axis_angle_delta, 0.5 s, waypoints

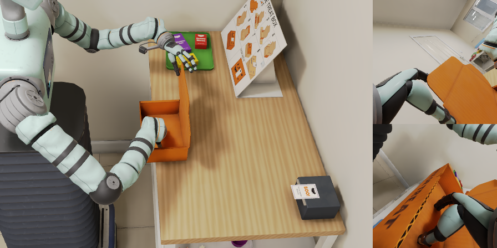R 425 -36 874, 25 -1 -97, 7 100 1, 67, tips 12 -1 104, 15 78 105, 3 79 105. L 507 91 1092, 41 -57 -72, -41 59 -70, 81, tips 13 11 103, 18 -86 105, 3 -90 105. Base. Camera 330 -1157 2190, 11 67 -73, 99 -9 6

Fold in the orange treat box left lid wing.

right position: 0.2 -0.2 -1.1; rotation: -0.98 0.18 -0.01 1.0; gripper: 6.5; thumb: 0.1 0.1 0.0; index: 0.2 0.1 0.0; middle: 0.0 0.0 0.0
left position: -1.7 -1.0 -0.2; rotation: 0.17 -0.32 -0.93 29.4; thumb: -0.1 -0.1 0.0; index: 0.0 -0.4 -0.1; middle: 0.0 0.0 0.0
base: 0.0 0.0 0.0
